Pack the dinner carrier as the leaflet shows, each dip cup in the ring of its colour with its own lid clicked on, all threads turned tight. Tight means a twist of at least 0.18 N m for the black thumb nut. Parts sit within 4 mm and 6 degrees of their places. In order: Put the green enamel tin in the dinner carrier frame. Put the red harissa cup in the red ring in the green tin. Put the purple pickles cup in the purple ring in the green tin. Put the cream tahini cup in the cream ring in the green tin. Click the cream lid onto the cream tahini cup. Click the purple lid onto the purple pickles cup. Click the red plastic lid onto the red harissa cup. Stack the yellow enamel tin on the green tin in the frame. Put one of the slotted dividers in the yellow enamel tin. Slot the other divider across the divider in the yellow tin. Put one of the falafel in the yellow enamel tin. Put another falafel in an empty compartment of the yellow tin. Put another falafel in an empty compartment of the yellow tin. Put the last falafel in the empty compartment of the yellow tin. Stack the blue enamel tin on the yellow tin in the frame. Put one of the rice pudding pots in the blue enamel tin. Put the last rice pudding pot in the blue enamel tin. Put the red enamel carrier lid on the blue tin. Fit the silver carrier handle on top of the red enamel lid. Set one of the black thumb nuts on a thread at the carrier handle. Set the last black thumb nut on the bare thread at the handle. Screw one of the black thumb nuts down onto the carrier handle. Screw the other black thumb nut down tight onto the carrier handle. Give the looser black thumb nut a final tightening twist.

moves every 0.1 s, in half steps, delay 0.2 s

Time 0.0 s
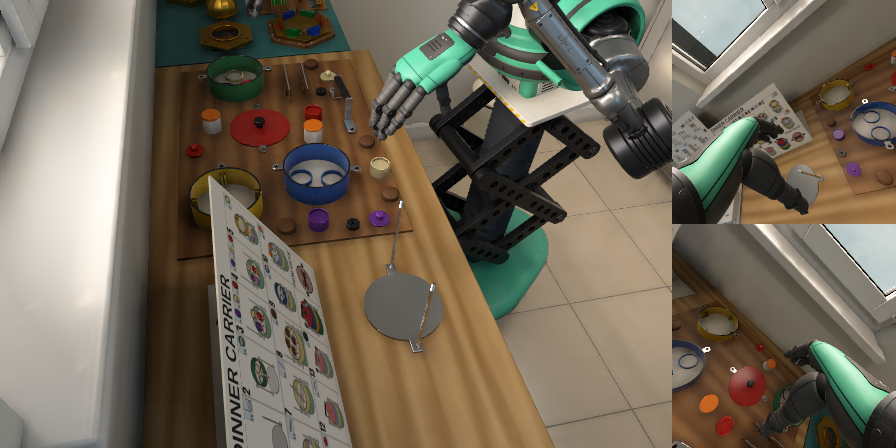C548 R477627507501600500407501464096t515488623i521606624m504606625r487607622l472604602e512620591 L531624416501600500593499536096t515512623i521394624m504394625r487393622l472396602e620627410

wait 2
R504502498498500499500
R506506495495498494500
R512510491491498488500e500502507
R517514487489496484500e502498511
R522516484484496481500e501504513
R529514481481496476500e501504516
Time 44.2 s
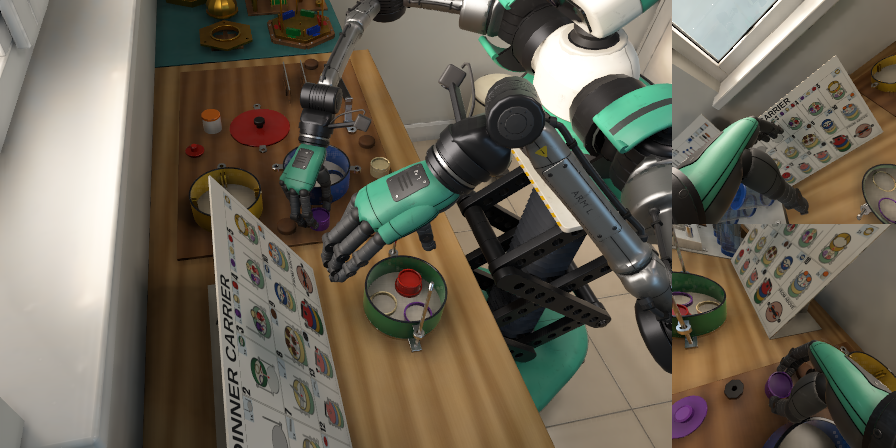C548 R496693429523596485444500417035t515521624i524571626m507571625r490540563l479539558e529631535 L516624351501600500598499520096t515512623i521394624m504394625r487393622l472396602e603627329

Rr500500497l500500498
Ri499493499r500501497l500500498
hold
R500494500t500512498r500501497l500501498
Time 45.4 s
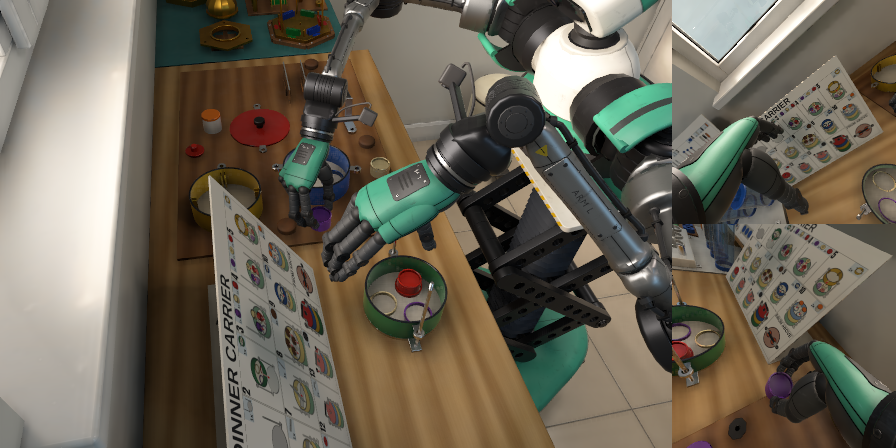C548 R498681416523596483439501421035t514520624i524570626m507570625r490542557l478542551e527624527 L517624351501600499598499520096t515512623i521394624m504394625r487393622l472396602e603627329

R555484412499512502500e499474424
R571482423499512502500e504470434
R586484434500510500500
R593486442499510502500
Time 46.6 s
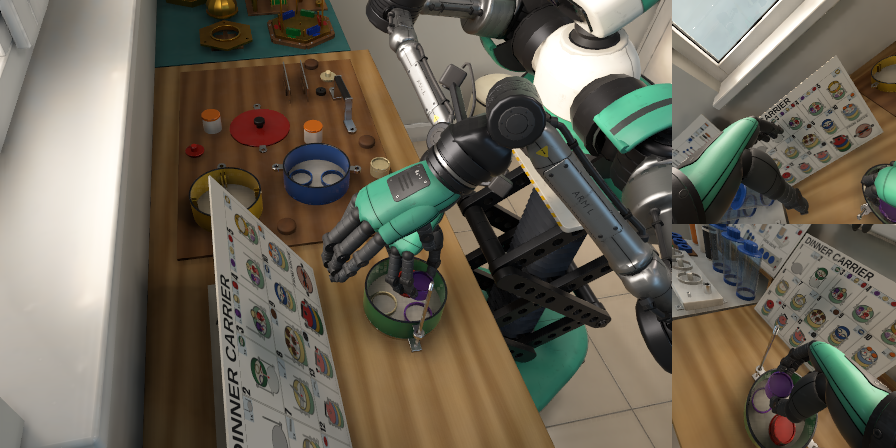C548 R539675377518596479425500434035t515520624i524570626m507570625r490542556l478542551e530612486 L517624351501600500598499520096t515512623i521394624m504394625r487393622l472396602e603627329

hold
hold
hold
hold
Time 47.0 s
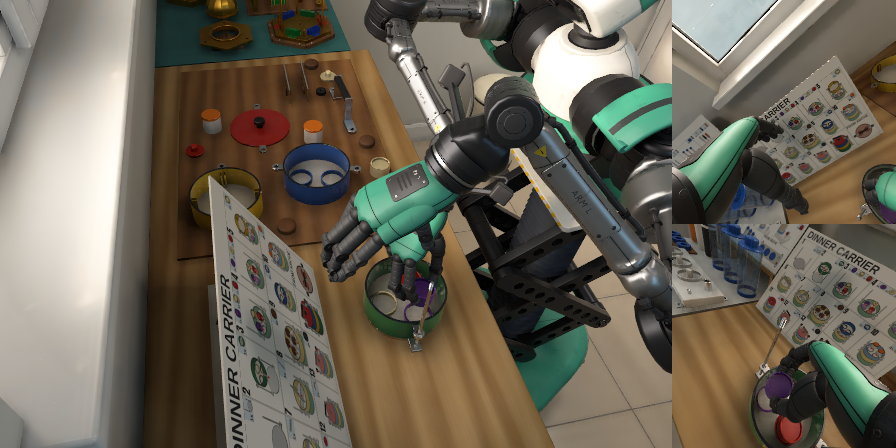C548 R540678376519596479424500435035t515520624i524570626m507570625r490542556l478542551e530615485 L516624351501600499598499520096t515512623i521394624m504394625r487393622l472396602e603627329

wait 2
R502506501501500506500t502512498m499495499r499501500
R506514502502500514500e500512493
R509532502502500521500e501528486
R509546502502500524500e500542483
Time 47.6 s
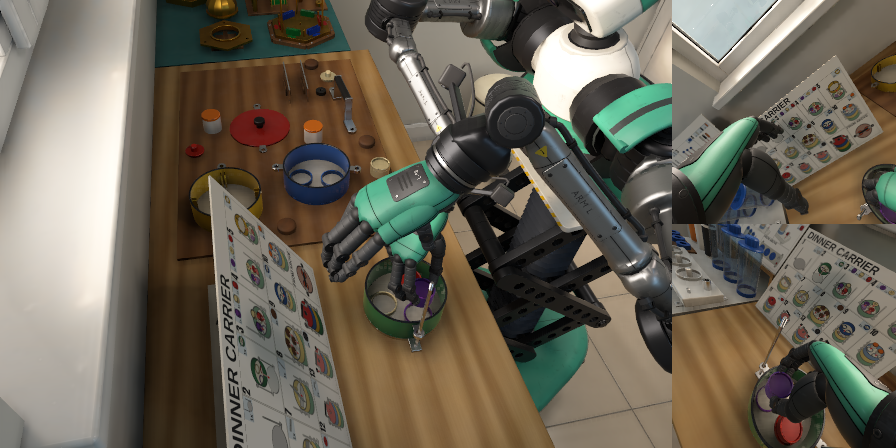C548 R540679376516596479424499435035t515520624i524570626m506570625r490543556l478542551e530615485 L516624351501600499598499520096t515512623i521394624m504394625r487393622l472396602e603627329

R509550502502500521500e500550483
R507542500501500518500e501552486
R503528500e499544494
R502516501e500532500
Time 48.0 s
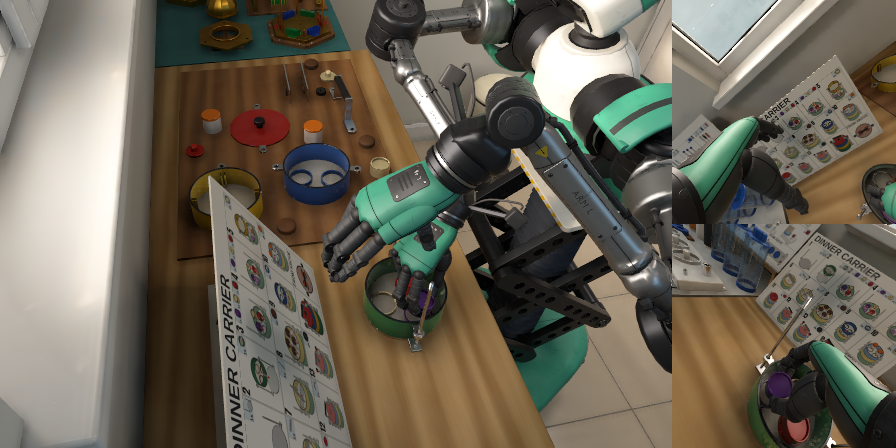C548 R542688376502598480425488435035t515520624i524570626m506570625r489543556l478542551e530622482 L517624351501600499598499520096t515512623i521394624m504394625r487393622l472396602e603627329

R504508501e500524500
R507502500e501522498
R508502499e500522500
Re500522503
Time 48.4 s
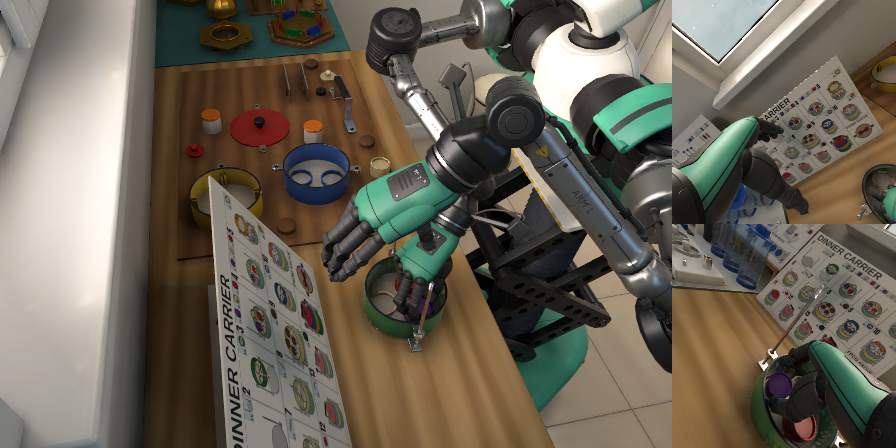C548 R542691376499598480426486435035t515520624i524570626m506570625r489543556l478542551e530630481 L517624351501600499598499520096t515512623i521394624m504394625r487393622l472396602e603627329

R500502500500500493500
R496502502498500486500t500512498m500496499e498530513
R493506502498500476500e495542524
R490510503497500470500
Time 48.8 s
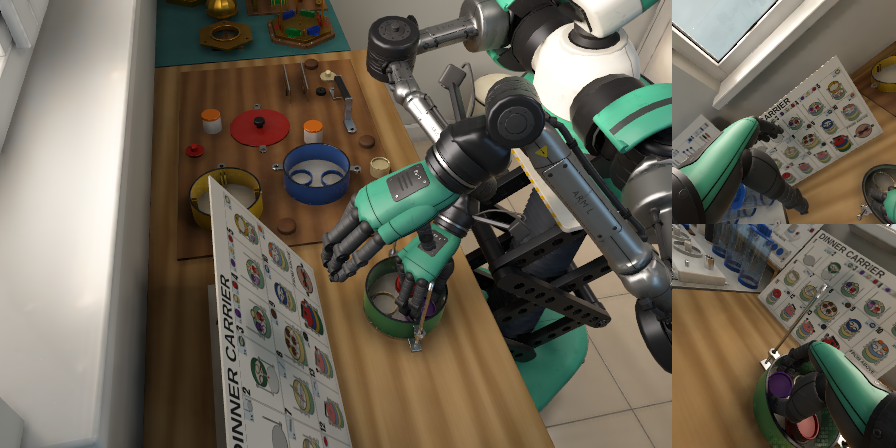C548 R543691376502598481425488435035t515520624i524570626m506570625r489543556l478542551e530634482 L516624351501600500598499520096t515512623i521394624m504394625r487393622l472396602e603627329

R489508502498500476500
R493504500498500486500
R497500500
hold
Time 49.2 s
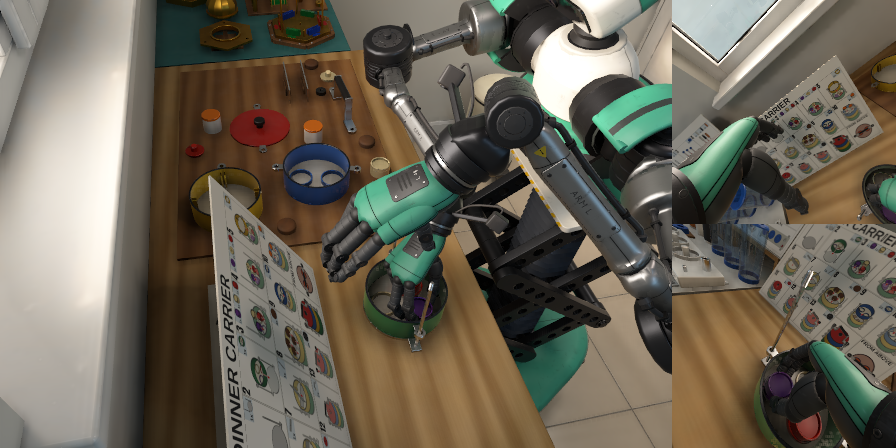C548 R542693376518596479424500435035t515521624i524570626m506570625r489543556l478542551e529641486 L516624351501600499598499520096t515512623i521394624m504394625r487393622l472396602e603627329

R500498500500500500500
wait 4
Rt500506499i500496499m500498499
R500500503t500501500i500499500m500499500
Rt500499500i500501500m500501500
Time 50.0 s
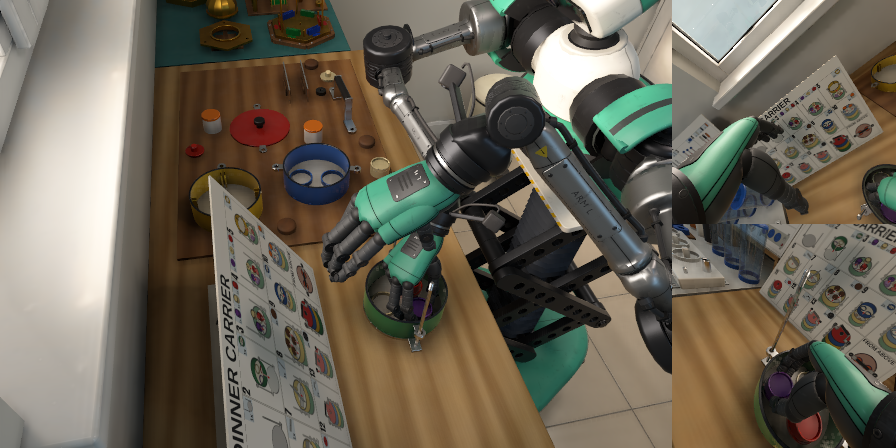C548 R542693376519596479424501435035t515521624i524570626m506570625r489543556l478542551e529641486 L517624351501600500598499520096t515512623i521394624m504394625r487393622l472396602e603627329

Rt500499500i500502500m500502500
R500500500t500498500i500502500m500503500
R500496500t500497500i500503500m500503500
R500474500t500495500i500506500m500505500r500498503l500499503
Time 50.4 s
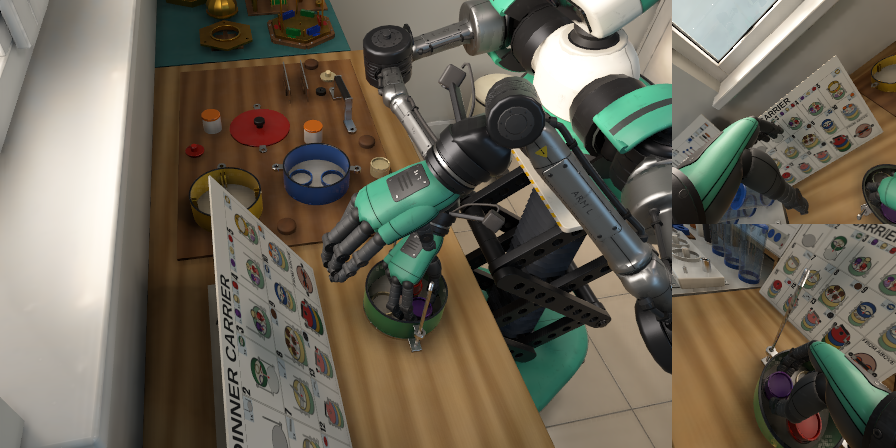C548 R542693376519596479424501435038t515519624i524572626m506572625r489543556l478542551e529641487 L517624351501600500598499520096t515512623i521394624m504394625r487393622l472396602e603627329

R500444500t500497500r501497504
R500414500t501500500r500498506l501498506
R503394500l501499503e497450498
R503384502500498500500r500500503e497442500
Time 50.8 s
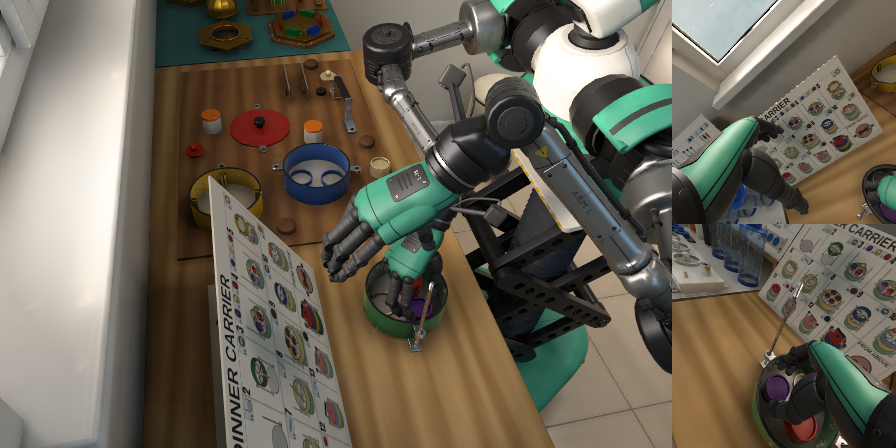C548 R541688376519596479424501435048t514515624i524577626m506577625r490541558l478541553e528639487 L516624351501600500598499520096t515512623i521394624m504394625r487393622l472396602e603627329

R504386511502494501500r500500502l500500502e496444505
R510408540502484504500r500500502e491458533
R516432569504474508500r500500502
R521460593506466509500r500500502l501500502
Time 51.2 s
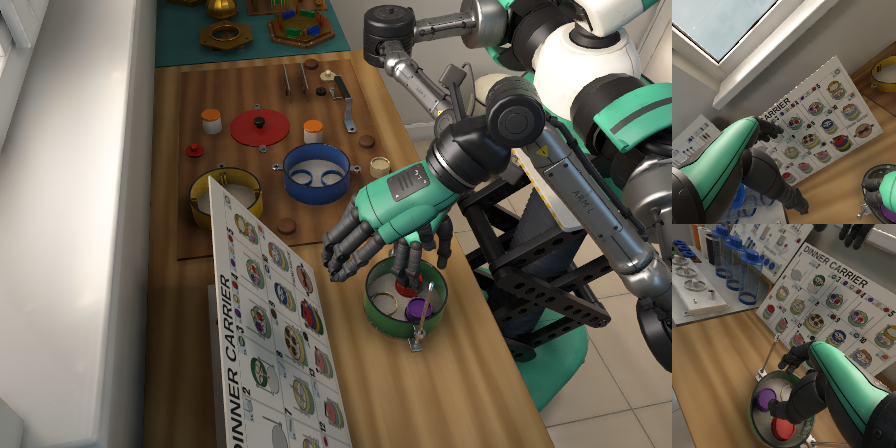C548 R542669377519596479425500434047t515516624i524578626m506578625r490540563l478540556e528629487 L517624351501600500598499520096t515512623i521394624m504394625r487393622l472396602e603627329

R524482602507462510500r500500502
R526494603507460510500
R524498602507458510500
R520504601507458510500
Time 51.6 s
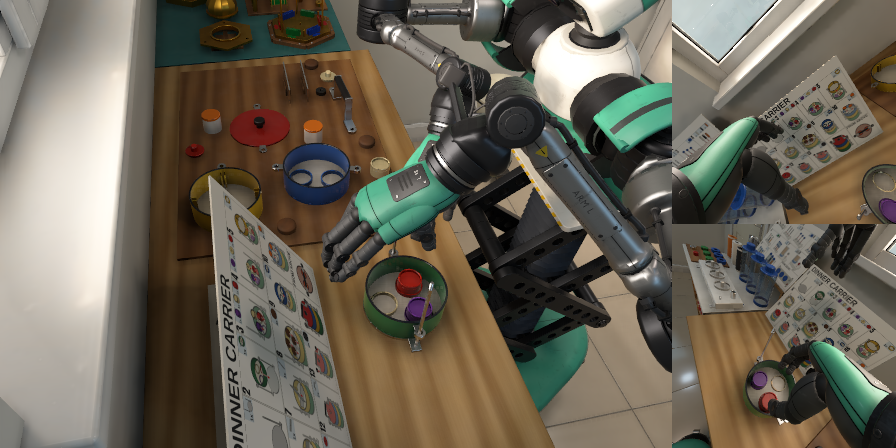C548 R545657391517597485438498422047t515516624i524578626m506578625r490540565l479539558e525625501 L517624351501600500598499520096t515512623i521394624m504394625r487393622l472396602e603627329

R514510602506458512500e511510603
R505516601504460511500
R498522600504460511500
R489530599504460511500
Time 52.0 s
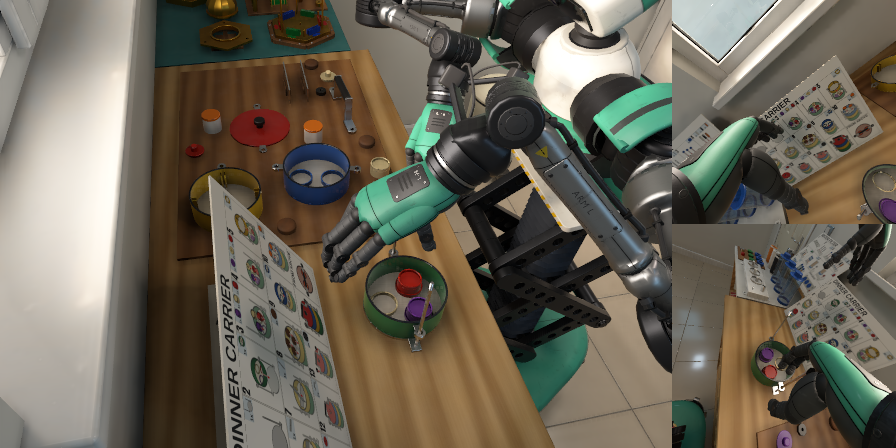C548 R549657414511599493465497406047t515516624i524578626m506578625r490540566l479539559e525627521 L516624351501600500598499520096t515512623i521394624m504394625r487393622l472396602e603627329

R483536597503458512500
R474544595502458511500
R466550594500460510500
R458554594500460510500
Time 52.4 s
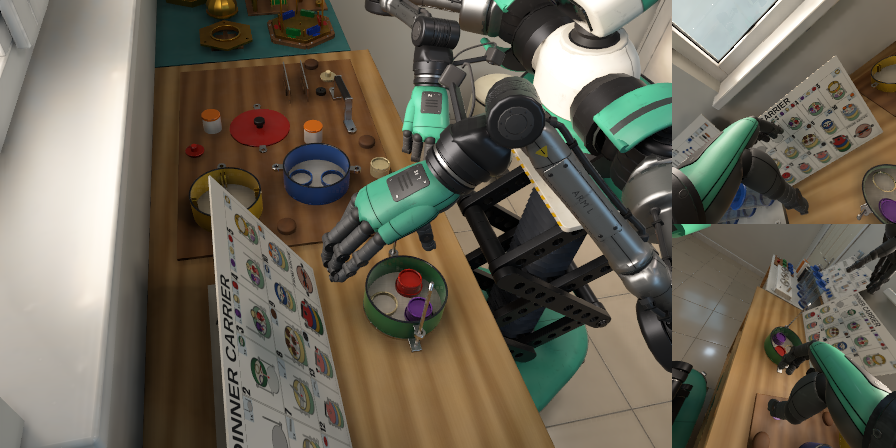C548 R547662434504600497492497400047t515516624i524578626m506578625r490540566l479539559e532632542 L516624351501600500598499520096t515512623i521394624m504394625r487393622l472396602e603627329

R455556591501460513500
R456558590499460514500
R457556585499462512500
R464546573500466510500
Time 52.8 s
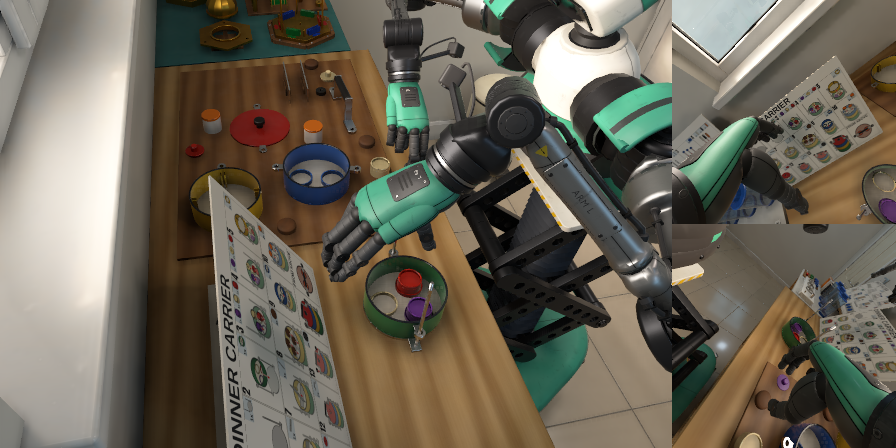C548 R539672452497600496520496402047t515516624i524578626m506578625r490540566l479539559e545638560 L517624351501600500598499520096t515512623i521394624m504394625r487393622l472396602e603627329

R471534556500474507500
R485518531501486506500
R494506511500494503500
hold
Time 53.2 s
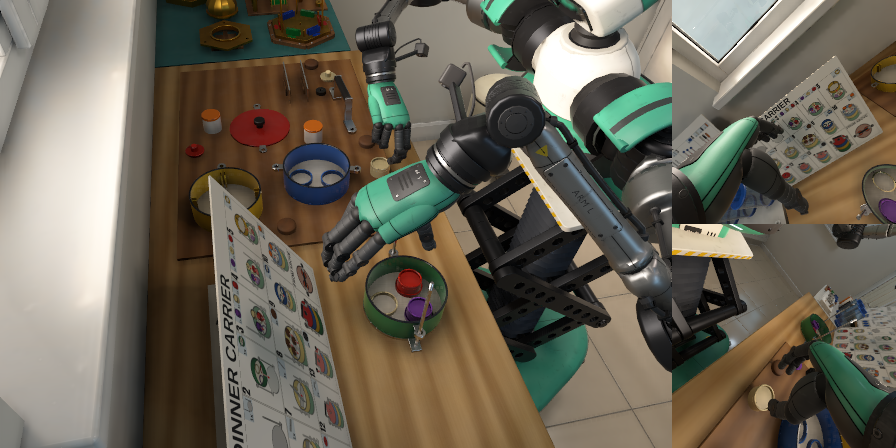C548 R531682467491599493541497409047t515516624i524578626m506578625r490540566l479539559e555638568 L517624351501600500598499520096t515512623i521394624m504394625r487393622l472396602e603627329

hold
hold
R500500500
hold
hold
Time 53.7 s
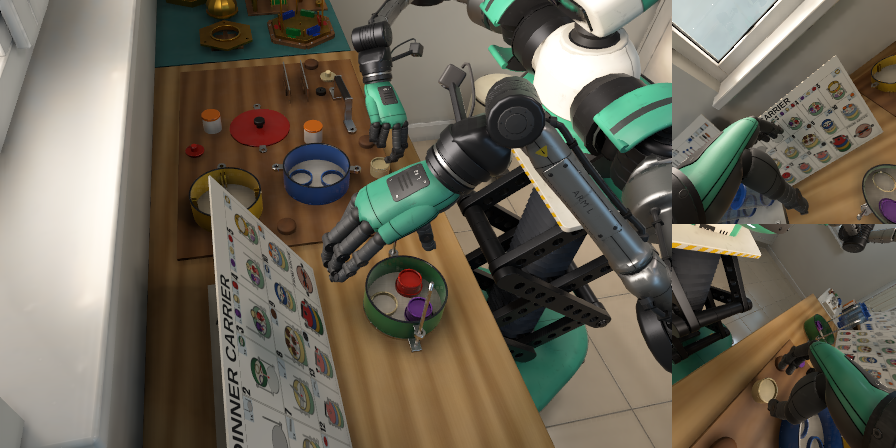C548 R530683468489599493544498410047t515516624i524578626m506578625r490540566l479539559e556638568 L517624351501600499598499520096t515512623i521394624m504394625r487393622l472396602e603627329

R494514501t500497500i500502500m501503500
R492530501503502500500
R492540501e495504496
R497538500m500501500
R500532500
R502524501
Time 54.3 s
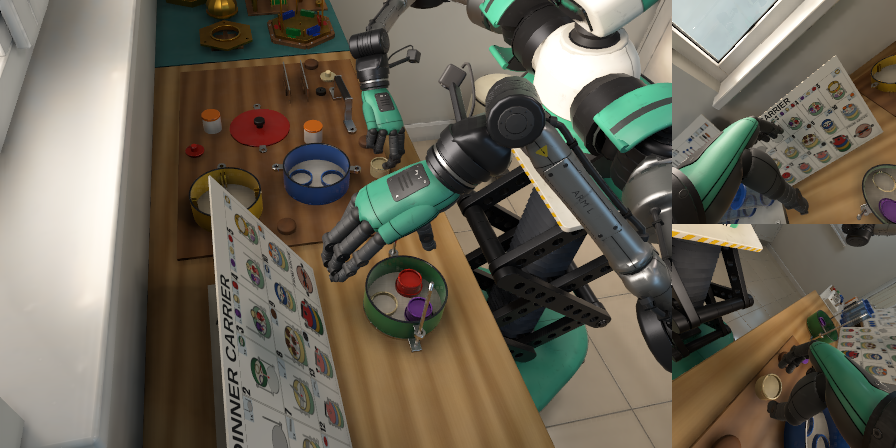C548 R529688468490599494543499410052t515514624i524580626m507580625r490540566l479539559e555640568 L517624351501600499598499520096t515512623i521394624m504394625r487393622l472396602e603627329

R502514501
hold
hold
hold
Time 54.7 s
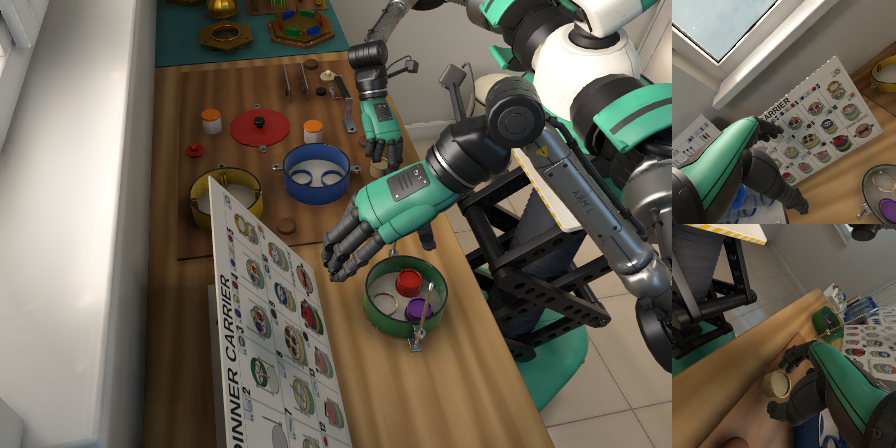C548 R529693468490599494543499410052t515513624i524580626m507581625r490540566l479539559e555640568 L517624351501600499598499520096t515512623i521394624m504394625r487393622l472396602e603627329

Rt500505500i500494500m500495500
hold
Rt500505500i500494500m500495500
Rt500504500i500493500m500495500
Rt500504500i500493500m500495500
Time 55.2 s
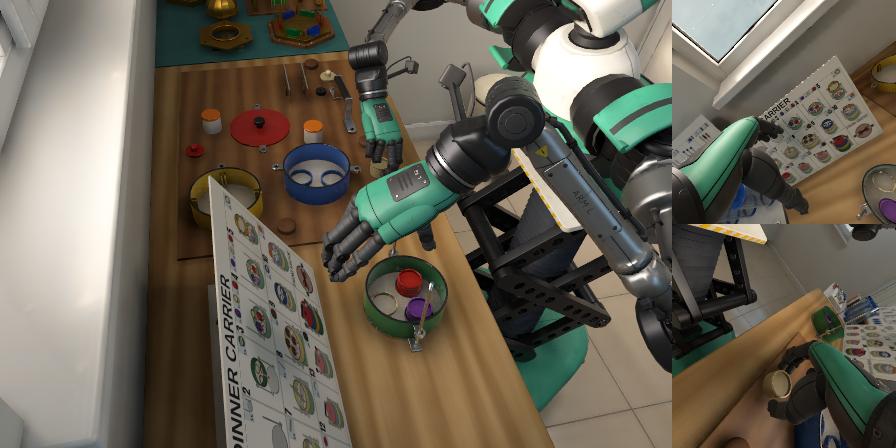C548 R529693468490599494543499410045t515516624i524576626m507577625r490540566l479539559e555640568 L517624351501600499598499520096t515512623i521394624m504394625r487393622l472396602e603627329

Rt500504500i500493500m500495500
Rt500499500i499499499m500495500
Rt500502500i499496499m500499500
Rt500508499i499494499m500498499r500500499l500500499
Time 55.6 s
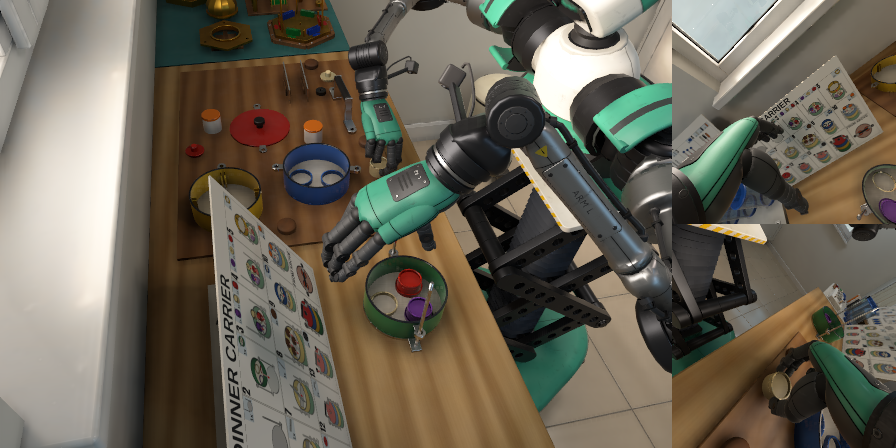C548 R529693468490599494543499410038t515518625i524570626m506572626r490540566l479539559e555640568 L517624351501600499598499520096t515512623i521394624m504394625r487393622l472396602e603627329

Rt501514498i500493499m500497499r500500497l500500497
Rt501515497i499493498m500496498
Ri499492498m500494498r500500497
Ri499491498r500500497l501501498
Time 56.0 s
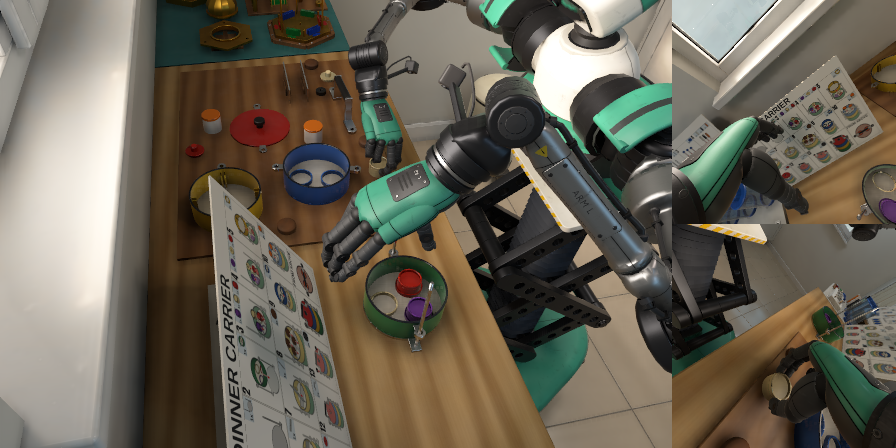C548 R529693468490599494543499410037t515518625i524569626m507571625r490540566l479539559e555640568 L517624351501600499598499520096t515512623i521394624m504394625r487393622l472396602e603627329

Rl501501498
Rt502513498r500500497l501501498
R500494500r500500497l500500498
R500472500
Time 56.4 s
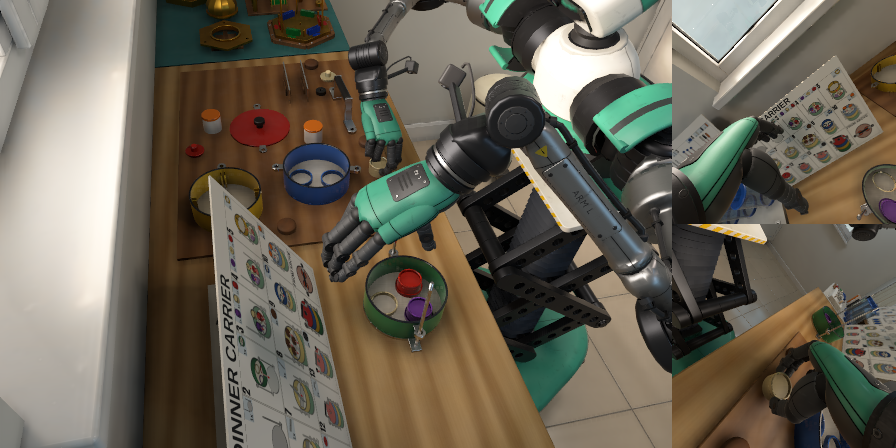C548 R529693468490599494543499410035t514519624i525569626m507570625r490540561l479540555e555640568 L517624351501600499598499520096t515512623i521394624m504394625r487393622l472396602e603627329

R498446496r500501497l500500498
R491426476
R478424452
R465446422500502500500r500501499l500501499
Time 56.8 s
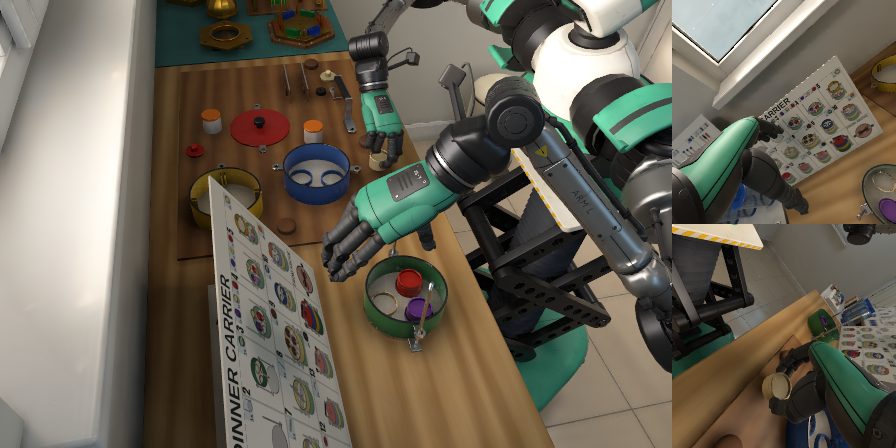C548 R528688468490599494543499410036t515519624i525569626m507570625r490540558l479540553e555639568 L516624351501600499598499520096t515512623i521394624m504394625r487393622l472396602e603627329

R454474401e418506415
R451492392500504500500
R449496390r499501499
R455496390499504502500
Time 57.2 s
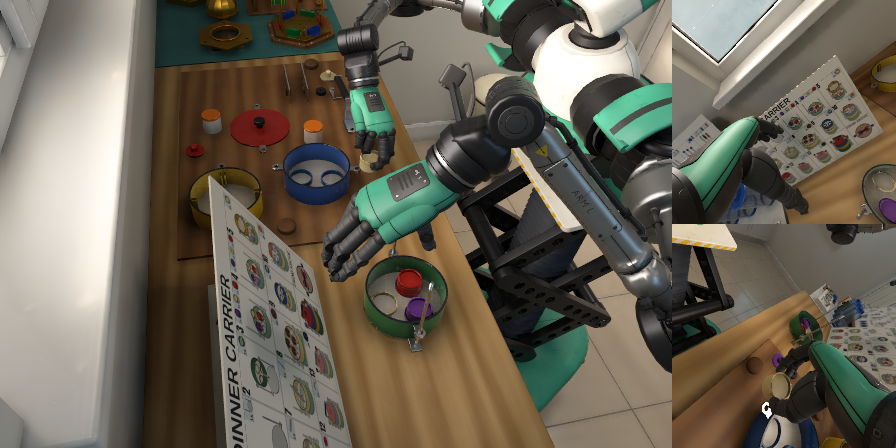C548 R523677455490599494542499409036t515519624i525569626m507570625r490542557l478541551e543640556 L517624351501600499598499520096t515512623i521394624m504394625r487393622l472396602e603627329

R461494387
R474494384499504502500e458492395
R488494382499504502500e468488395
R505492382e477488396
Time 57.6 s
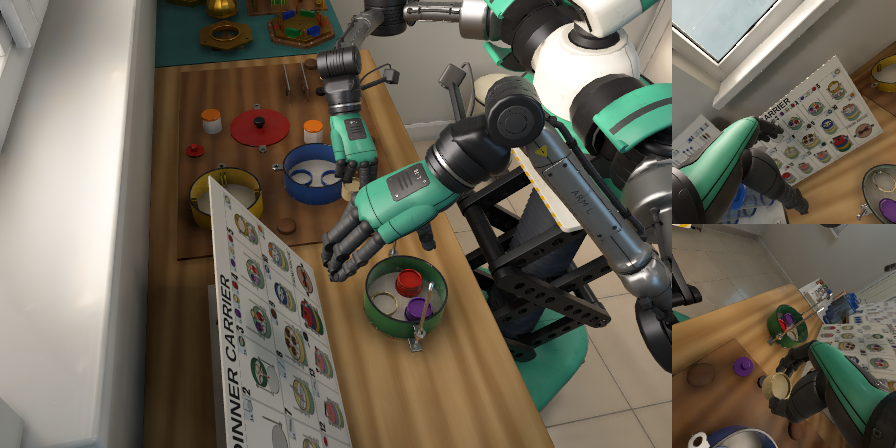C548 R513676430490599495540499408036t515519624i525568626m507570625r490542556l478541551e530641535 L516624351501600499598499520096t515512623i521394624m504394625r487393622l472396602e603627329

R519492383499504502500e486490398
R533494385499504502500e494490401
R541494386498504503500e500488403
R547494388498504503500e506486405
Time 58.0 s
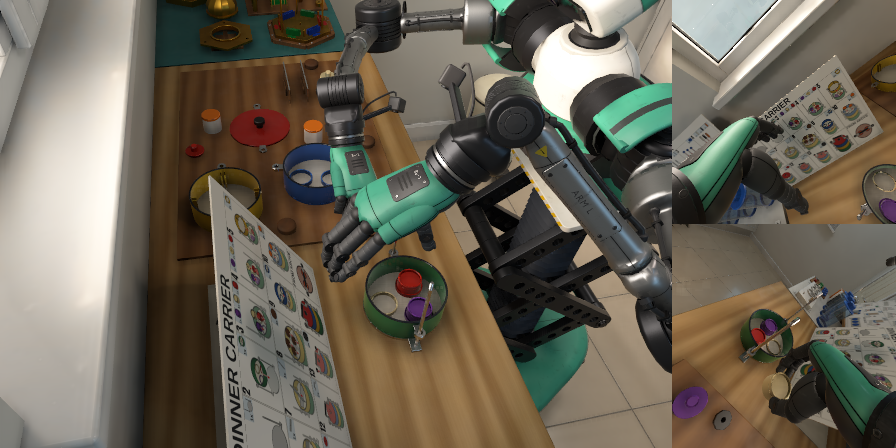C548 R515675406490599495538499407036t515519624i525568626m507570625r489542556l478541551e525638514 L517624351501600499598499520096t515512623i521394624m504394625r487393622l472396602e603627329

R547498396499504502500e512488409
R533514425
R519532457
R506530485
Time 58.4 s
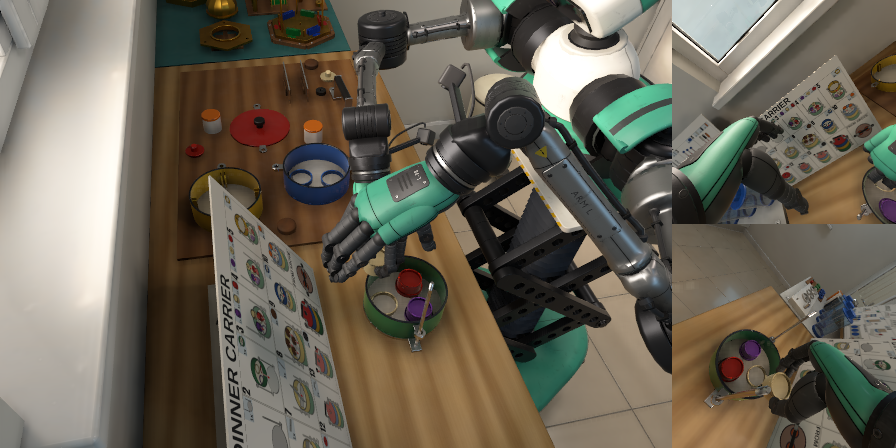C548 R524674385489599495536500407036t515519624i525569626m507570625r489542556l478541551e526636494 L516624351501600499598499520096t515512623i521394624m504394625r487393622l472396602e603627329

R502514497
hold
hold
hold
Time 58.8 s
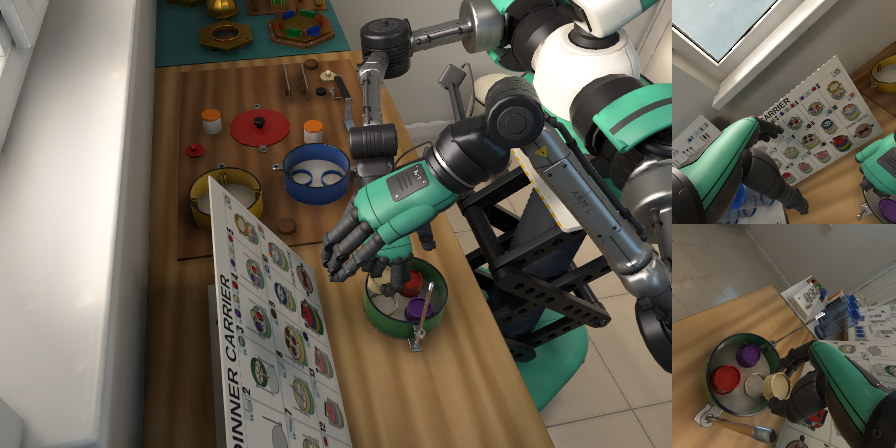C548 R525678382489599495536499407036t515519624i525568626m507570625r489542556l478541551e527637489 L516624351501600499598499520096t515512623i521394624m504394625r487393622l472396602e603627329

hold
Rt503514498m499495499
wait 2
R506506499501500506500
R511514496504500511500
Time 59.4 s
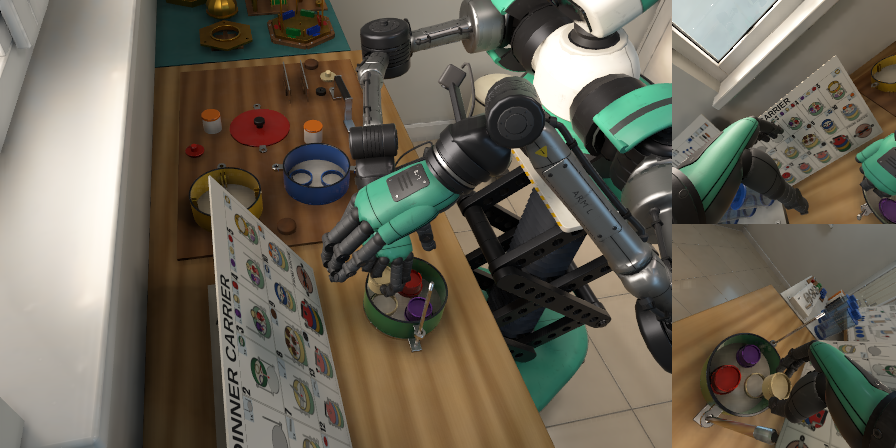C548 R525678382489599495536499407035t516519625i525569626m506570625r489542556l478541551e527638489 L516624351501600500598499520096t515512623i521394624m504394625r487393622l472396602e603627329

R516532495509500519500
R516546492511500523500
R514550495509500522500t500514497
R508544496508500516500
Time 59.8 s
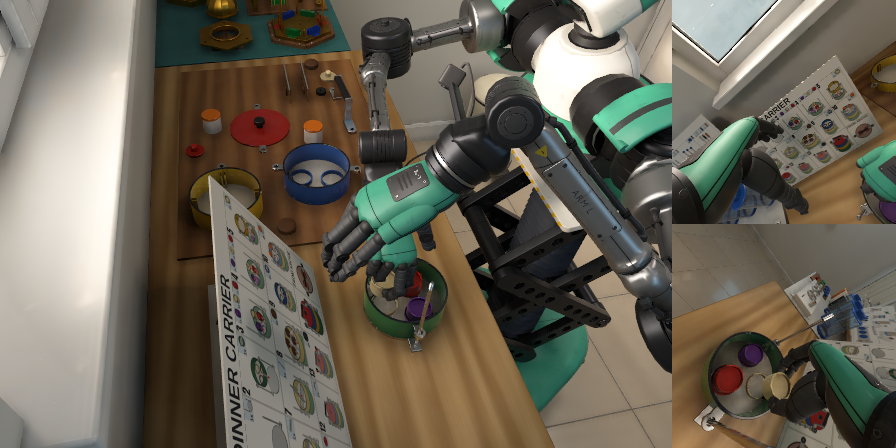C548 R527681381482598498536504407035t516519625i525569626m506570625r489542556l478541551e528637488 L516624351501600499598499520096t515512623i521394624m504394625r487393622l472396602e603627329

R503530500
R502518501502500504500
R504506498e501494498
R507502498
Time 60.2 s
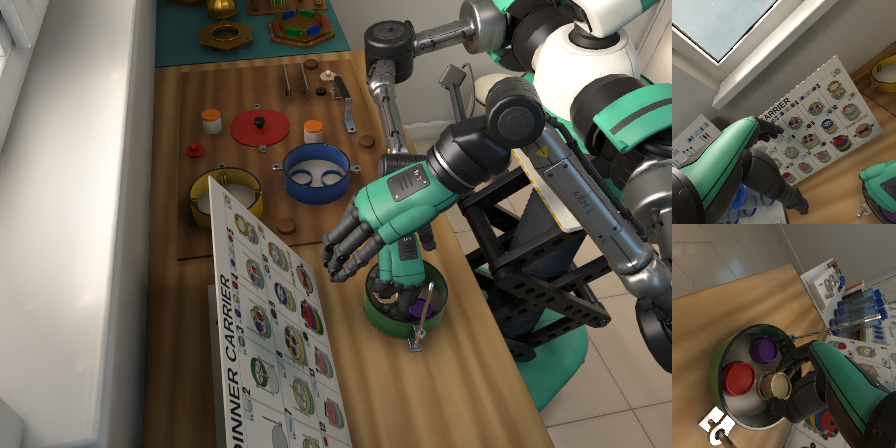C548 R528690380471596503535514407035t515519624i525569626m506570625r489542556l478541551e529637485 L517624351501600500598499520096t515512623i521394624m504394625r487393622l472396602e603627329

R508500496
hold
R500500500498500493500
R496502502493500485500
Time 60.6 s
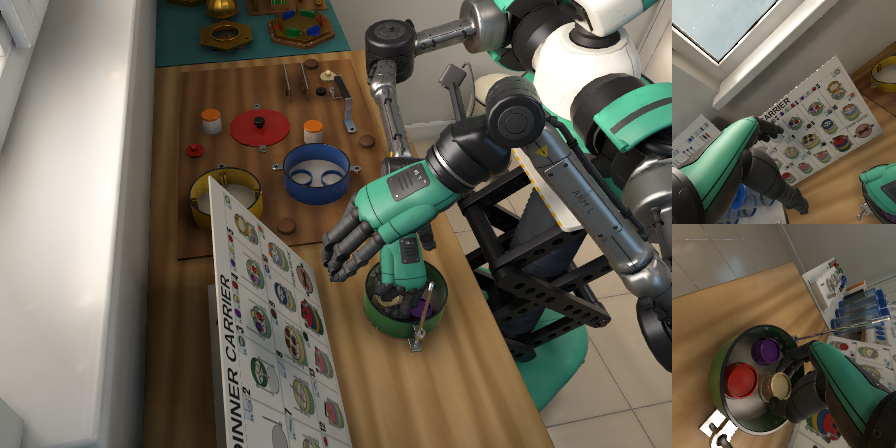C548 R529691380470595503534514407035t515519624i525569626m506570626r489542556l478541551e529637484 L517624351501600499598499520096t515512623i521394624m504394625r487393622l472396602e603626329

R492504504489502477500
R491506506486500475500
R492504504490500480500
R495504504494500488500
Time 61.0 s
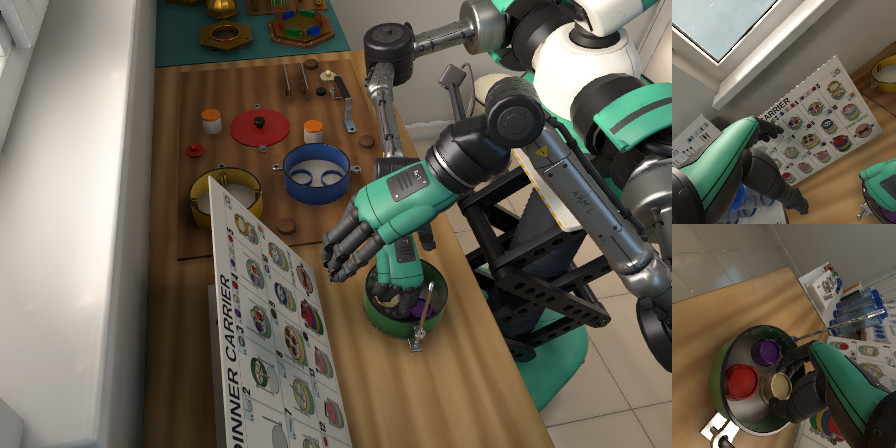C548 R529692380479598500535508407035t515519624i525568626m506570625r489542556l478541551e529640486 L516624351501600500598499520096t515512623i521394624m504394625r487393622l472396602e603627329

R499500502498500493500
hold
R500500500
hold
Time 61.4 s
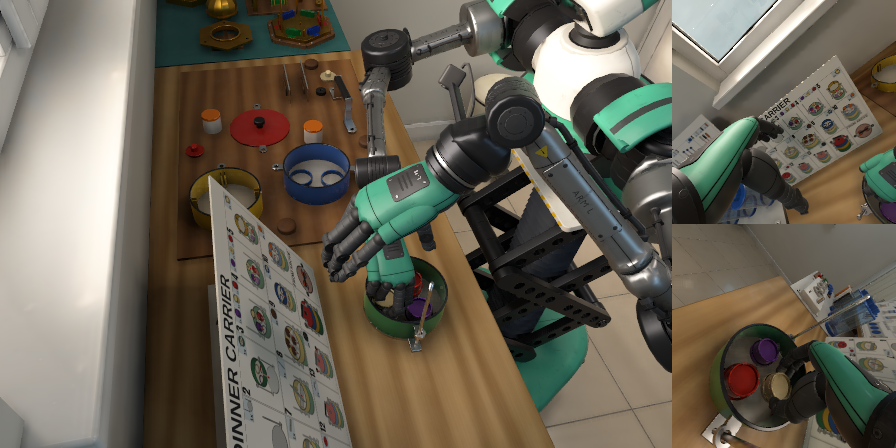C548 R528693381489599495535499406035t515519624i525568626m506570625r489542556l478541551e529644489 L517624351501600500598499520096t515512623i521394624m504394625r487393622l472396602e603627329

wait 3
Rt501507499i499496499m500497499
Rt500501500i500499500m500499500
Rt500499500i500501500m500501500
Rt500499500i500502500m500502500
Rt500498500i500502500m500503500
R502496501t500498500i500503500m500503500
R502474501t500495500i500508500m500506500r500500503l500499502
R500446500t500498500r500499504l501498505
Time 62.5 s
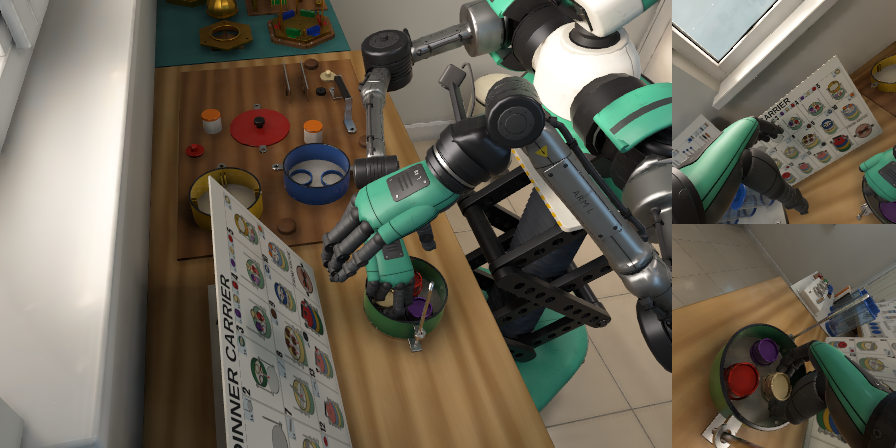C548 R528693381489599495535499406040t515517624i525571626m506572626r489542556l478541551e529644489 L517624351501600500598499520096t515512623i521394624m504394625r487393622l472396602e603627329

R498416506t500501500r501497504l500499504
R495402516500502500500i499501500r500499505e488452513
R487410545500504500500l500500502e484454543
R480432575501506498500r500500504
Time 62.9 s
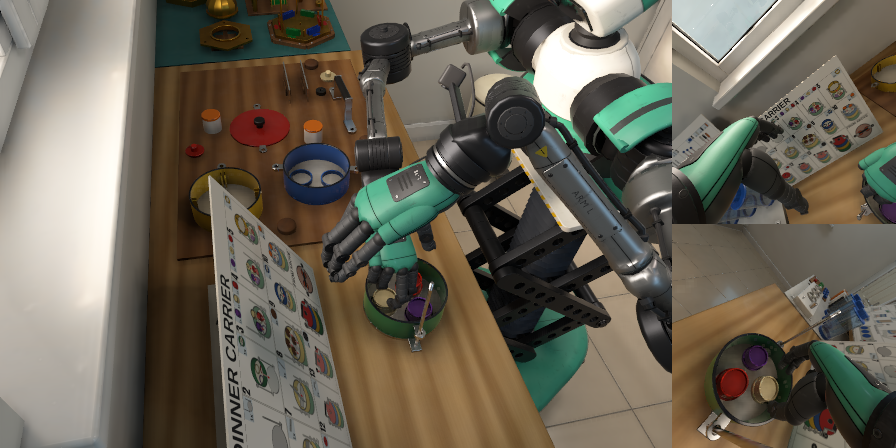C548 R528681381489599494535499406049t515514624i525578626m506578626r490540560l478540555e528640489 L517624351501600500598499520096t515512623i521394624m504394625r487393622l472396602e603627329

R472456596502506497500r500500502
R469470606501508496500r500500502l500500502
R469480609501508496500r500500502
R469482609502508497500e505496601
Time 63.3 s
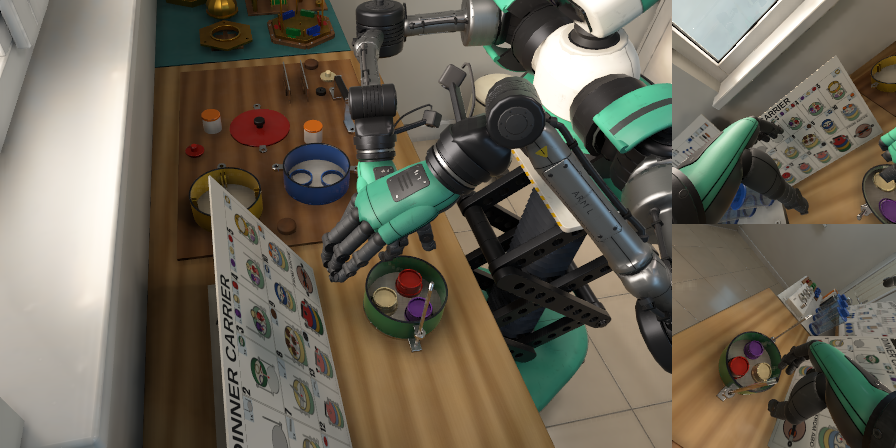C548 R523668396490599495532499405047t515516624i524578626m506578626r490540564l478540557e525634501 L516624351501600500598499520096t515512623i521394624m504394625r487393622l472396602e603627329

R469482609502508497500l501500501e512492598
R468480611502508497500
R470482612502508497500
R470484612502506497500l500499501
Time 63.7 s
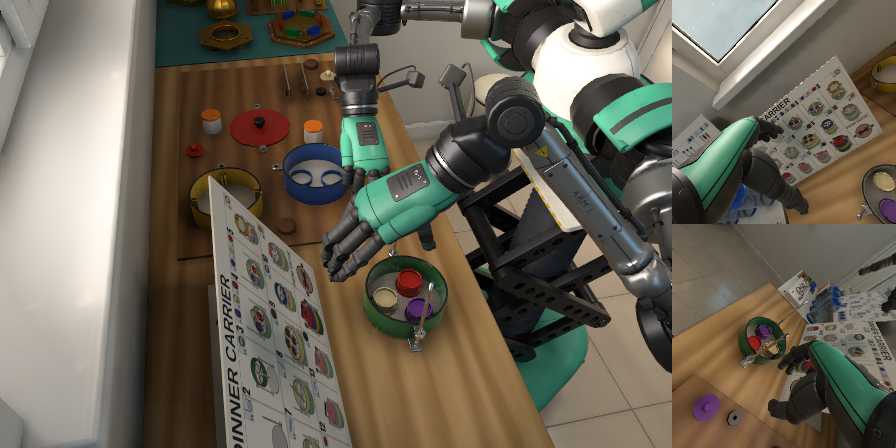C548 R517664417491600496526498403047t515516624i524578626m506578626r490540566l478540559e525633521 L516624351501600500598499520096t515512623i521394624m504394625r487393622l472396602e603627329

R471486610502506497500
R473490611502508497500e540496584
R474492613502508497500e545494583
R479496613502508497500e551496580
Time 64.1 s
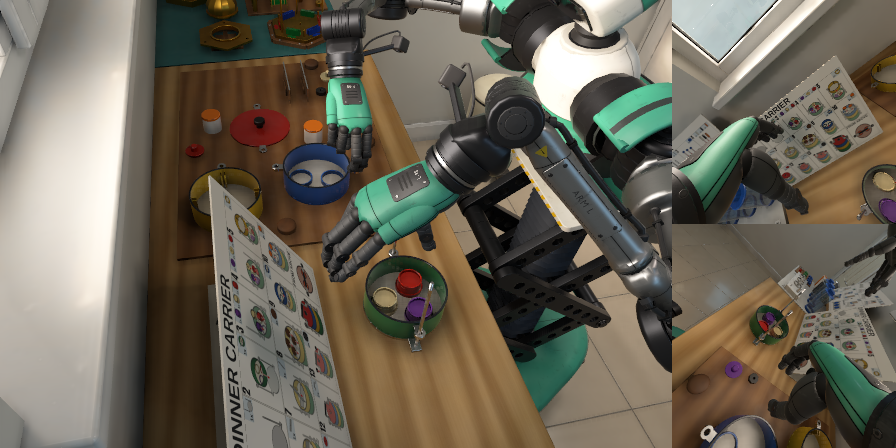C548 R511661439493600497521498402047t515516624i524578626m506578626r490540566l478539560e531634539 L516624351501600500598499520096t515512623i521394624m504394625r487393622l472396602e603627329

R481498613502508497500e554500572
R481500613502508497500e556498566
R483504614501508496500e558496560
R484508613501508496500e562496558
